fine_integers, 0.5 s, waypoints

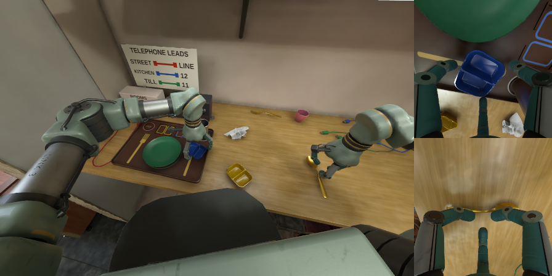R 293 -488 851, 0 0 -100, 71 -70 0, 32, tips 0 -24 133, 21 12 133, -21 12 133. L 483 -20 830, 0 0 -100, 92 38 0, 103, tips 0 60 147, 52 -30 147, -52 -29 147. Base. Head -9 49. Camera 102 -14 1328, 65 -10 -75, -15 -99 0
29347,-48804,85072,-28992,-12092,36,3172,0,-2402,13283,2063,1192,13297,-2051,1195,13270,48336,-1974,83038,-17461,-26083,24,10338,0,5992,14671,5182,-2996,14690,-5150,-2936,14702,0,0,0,-1490,8486

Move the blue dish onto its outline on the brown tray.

29345,-48803,85069,-28991,-12091,31,3197,0,-2420,13294,2084,1213,13310,-2069,1215,13284,48259,-1970,82996,-17458,-26094,27,8681,0,5522,14680,4616,-2727,14690,-4616,-2726,14701,-5,1,5,-1510,8479
